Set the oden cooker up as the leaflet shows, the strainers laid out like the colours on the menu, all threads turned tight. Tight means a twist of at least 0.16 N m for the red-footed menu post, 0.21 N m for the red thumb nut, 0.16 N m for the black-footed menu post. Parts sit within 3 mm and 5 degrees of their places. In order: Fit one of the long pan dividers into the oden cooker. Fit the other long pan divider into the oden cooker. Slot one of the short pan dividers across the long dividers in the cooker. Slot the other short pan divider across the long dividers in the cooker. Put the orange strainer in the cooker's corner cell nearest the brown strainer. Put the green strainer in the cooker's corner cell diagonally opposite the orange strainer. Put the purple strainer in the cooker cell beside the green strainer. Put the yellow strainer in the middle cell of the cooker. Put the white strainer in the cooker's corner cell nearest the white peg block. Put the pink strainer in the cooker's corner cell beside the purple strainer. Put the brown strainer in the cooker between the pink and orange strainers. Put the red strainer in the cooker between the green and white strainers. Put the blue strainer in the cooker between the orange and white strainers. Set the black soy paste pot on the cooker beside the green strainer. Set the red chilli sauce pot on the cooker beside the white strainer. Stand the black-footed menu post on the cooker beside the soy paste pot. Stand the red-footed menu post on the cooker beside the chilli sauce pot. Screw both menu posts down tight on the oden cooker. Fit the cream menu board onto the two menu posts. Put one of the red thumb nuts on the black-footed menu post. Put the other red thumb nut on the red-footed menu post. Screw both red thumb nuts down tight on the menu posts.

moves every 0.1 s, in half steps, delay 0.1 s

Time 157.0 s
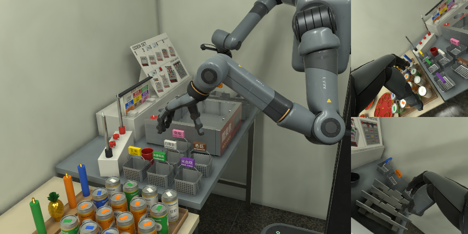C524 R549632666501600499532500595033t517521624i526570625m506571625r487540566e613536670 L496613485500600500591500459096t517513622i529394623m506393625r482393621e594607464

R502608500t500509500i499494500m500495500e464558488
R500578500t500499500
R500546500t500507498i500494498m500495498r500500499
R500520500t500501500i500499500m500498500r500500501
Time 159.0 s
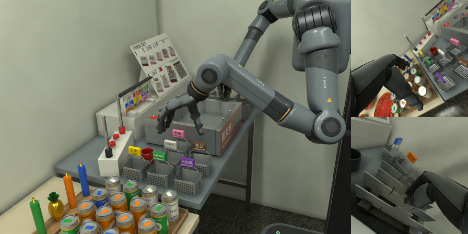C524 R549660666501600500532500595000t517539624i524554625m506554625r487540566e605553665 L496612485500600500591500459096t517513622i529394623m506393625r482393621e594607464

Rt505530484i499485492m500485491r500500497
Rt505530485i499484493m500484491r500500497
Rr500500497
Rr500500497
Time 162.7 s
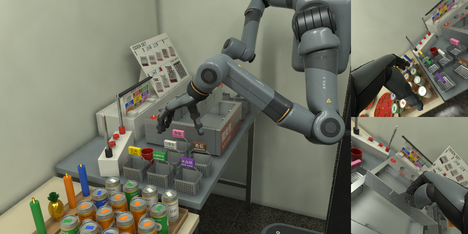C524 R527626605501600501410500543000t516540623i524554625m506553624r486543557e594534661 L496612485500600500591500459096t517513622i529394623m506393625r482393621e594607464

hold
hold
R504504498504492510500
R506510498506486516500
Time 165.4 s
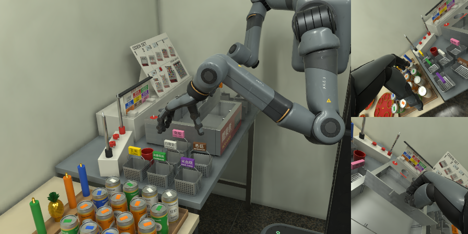C524 R528630605491600504408491537000t516540623i524554625m506553624r486543556e596539662 L496612485500600500591500459096t517513622i529394623m506393625r482393621e594607464

R502506500
R502508500
R502506500
hold
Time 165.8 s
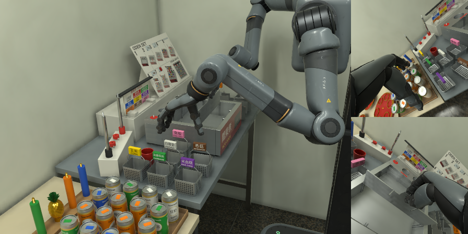C524 R528632605491600504408491537000t516540623i524553625m506553624r486543556e595541662 L496612485500600500591500459096t517513622i529394623m506393625r482393621e594607464

hold
hold
R500514500
R500532500e490522492
R502540500e488524490
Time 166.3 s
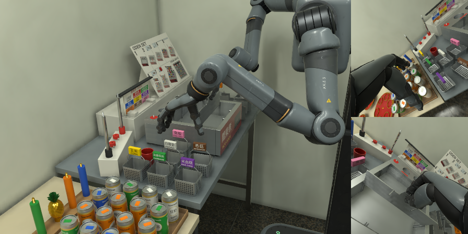C524 R528636605491600504408491537000t516540623i524553625m506553624r486543556e594543661 L496612485500600500591500459096t517513622i529394623m506393625r482393621e594607464

R502540500e490526490
R500540500e492530490
R502540500e492528490
R502530500e494522492
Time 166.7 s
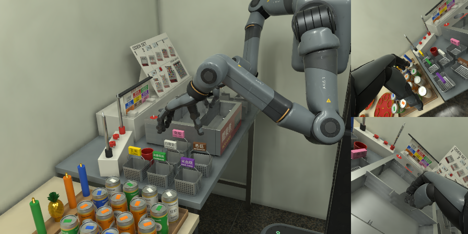C524 R528646605492600504408491537000t516540623i524553625m506553624r486543556e593549659 L496613485500600500591500459096t517513622i529394623m506393625r482393621e594607464

R502522500e496516494
R502510500
hold
hold
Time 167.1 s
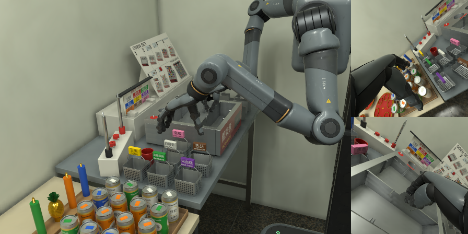C524 R528648605491600504408491537000t516540623i524554625m506553624r486543556e592551659 L496612485500600500591500459096t517513622i529394623m506393625r482393621e594608464

R502504500502500500500t505523490i499487494m500489494
Rt501508497i500495498m500496498
R502502500t500499500i500501500m500501500
Rt500499500i500501500m500501500
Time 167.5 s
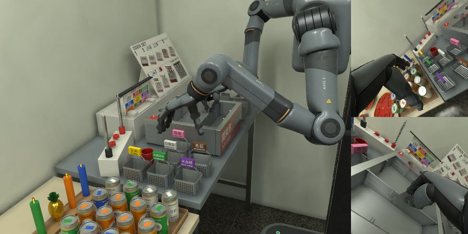C524 R528648605491599504408490537000t517539623i524555625m506554625r486543556e592551659 L496612485500600500591500459096t517513622i529394623m506393625r482393621e594608464

Rt500498500i500501500m500501500
Rt500498500i500502500m500502500
Rt500495500i501506500m500506500r500499502
R500500500t500491500i501510499m500510499r500499505
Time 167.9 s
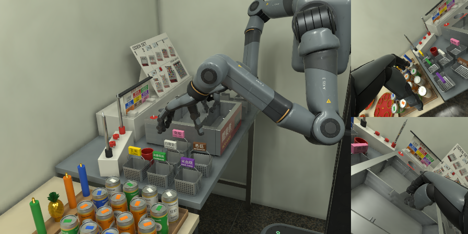C524 R528649605491600504408490537005t516536623i524558625m506557625r486543557e592551659 L496612485500600500591500459096t517513622i529394623m506393625r482393621e594608464

Ri501507500m500508500r500499505
Rr500499505
Rr500499505
Rr500499504
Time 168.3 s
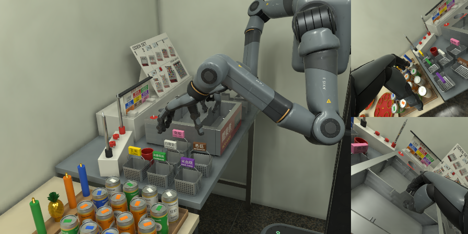C524 R528649605491600504408490537020t516529623i525565625m506565625r487541564e592551659 L496612485500600500591500459096t517513622i529394623m506393625r482393621e594608464

Rr500499503
hold
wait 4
R504474512498506500500t501501500i500498499m500499499
R510452530498516500500t501507499i500495499m500496499r500500499
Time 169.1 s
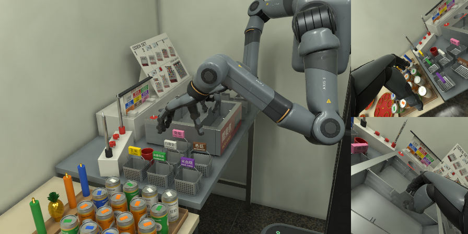C524 R528648605491600504408490537020t516529623i525565625m506565625r487540567e593550660 L496612485500600500591500459096t517513622i529394623m506393625r482393621e594608464

R520466554496530500500t500501500i500499500m500499500r500501500e532474524
R528490576496542498500t501507498i500496499m500496499r500500499e534484522
R532504586496546498500t500498501i500501501m500500501r500500501e538492522
R532508586496548498500
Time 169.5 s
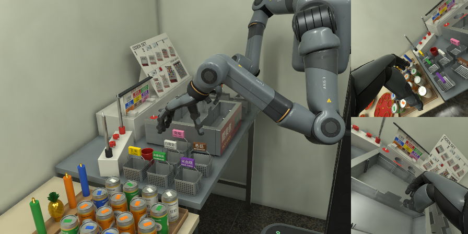C524 R533642618493600503420492560011t517534622i525561624m506561624r487540566e601546665 L496612485500600500591500459096t517513622i529394623m506393625r482393621e594607464

R530508584496548498500
R530506586498548498500m500501500e536496516
R532506586498548498500e532490514
R532506586498548498500e530490512
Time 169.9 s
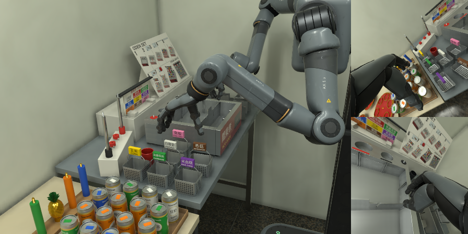C524 R540644637495600502447496584016t517530624i525563625m506563625r487540567e609545668 L496612485500600500591500459096t517513622i529394623m506393625r482393621e594607464

R530506586498548498500e528494510
R530506586498546498500e524492508
R532508584498546498500
R530506586498548498500
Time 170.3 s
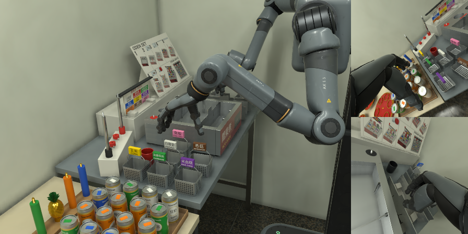C524 R547646656497600501480498598016t517530624i525563625m506563625r487540567e615544670 L496612485500600500591500459096t517513622i529394623m506393625r482393621e594607464

R530506586498548496500
R530508582498546496500
R530508578500544498500e506500502
R526508572500540498500e498500500
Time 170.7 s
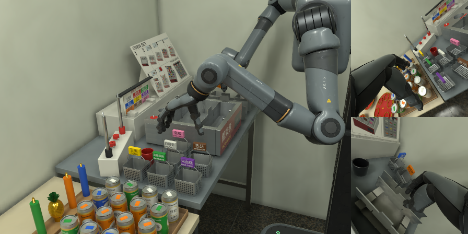C524 R553647675499600500516500599016t517530624i525563625m506563625r487540567e619544671 L496612485500600500591500459096t517513622i529394623m506393625r482393621e594608464

R516514546500526498500e494504498
R506520520
R502514504502502500500
hold
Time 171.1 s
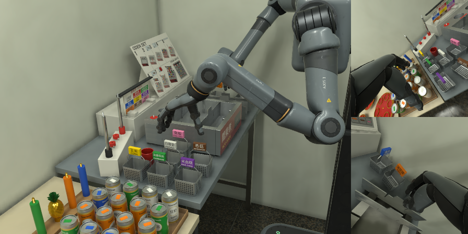C524 R556651684500600500532500595016t517530624i525563625m506563625r487540567e618545671 L496612485500600500591500459096t517513622i529394623m506393625r482393621e594607464

R500500498500500500500
hold
hold
R498520500
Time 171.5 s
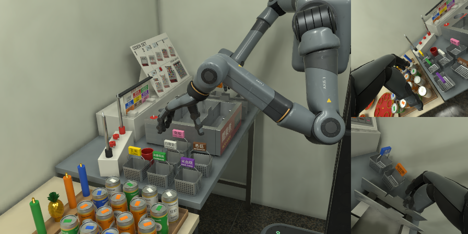C524 R556651683500600500532500595016t517530624i525563625m506563625r487540567e618545671 L496612485500600500591500459096t517513622i529394623m506393625r482393621e594607464

R496540500t500503500i500495500m500497500
R496544502t500506500i499493500m500495500
R498538502i499493500m500495500
R500522500t500505500i499493499m500494500
